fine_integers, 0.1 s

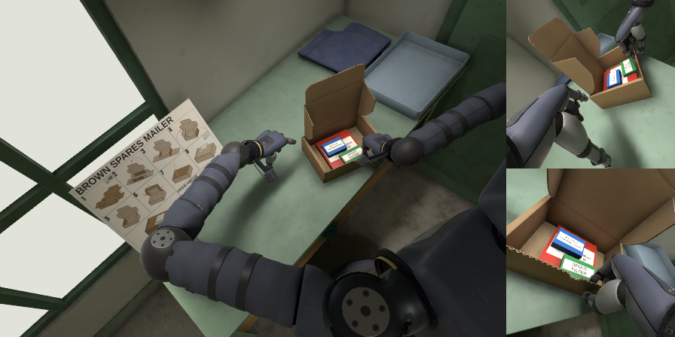R 427 -124 846, 4 2 -100, 97 -23 3, 0, tips 14 38 123, 16 59 126, 6 45 59, -10 42 56, -22 42 51. L 538 122 914, 9 -22 -97, -32 92 -23, 72, tips 15 12 123, 15 -106 124, 6 -44 74, -10 -40 66, -22 -39 59. Camera 69 321 1712, 51 -11 -86, -43 -89 -14
42737,-12382,84565,24558,19477,627,0,1369,3801,12291,1571,5873,12625,616,4545,5933,-967,4231,5649,-2191,4156,5090,53843,12214,91412,-5145,30291,-3580,7202,1517,1243,12270,1494,-10558,12370,615,-4360,7421,-986,-4047,6642,-2170,-3907,5929

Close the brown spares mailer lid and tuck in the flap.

42492,-12548,83497,24641,19554,454,2653,1478,1770,12402,1482,7550,12534,617,4442,7238,-966,4055,6161,-2143,3995,5549,56155,14235,90458,-3534,30856,-2917,7208,1525,1228,12260,1498,-10579,12365,613,-4367,7447,-989,-4051,6662,-2155,-3907,5914
